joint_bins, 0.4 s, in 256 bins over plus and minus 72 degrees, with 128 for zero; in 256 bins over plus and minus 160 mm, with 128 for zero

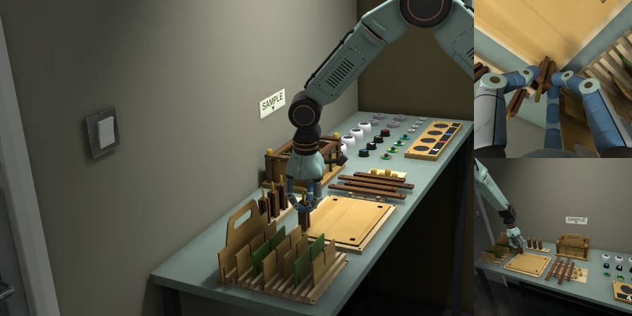R joints -6 29 102 -7 38 -80, 497 42 90, 6 -6 -100, -3 100 -6, 13, tips 0 -28 146, 6 3 145, -7 4 146. Torso joints 272. Base. Camera 14 1422 772, 40 -85 -35, -91 -40 -8

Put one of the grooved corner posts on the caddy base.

128 129 128 128 127 128 1 128 128 128 129 129 129 128 127 128 128 128 128 128
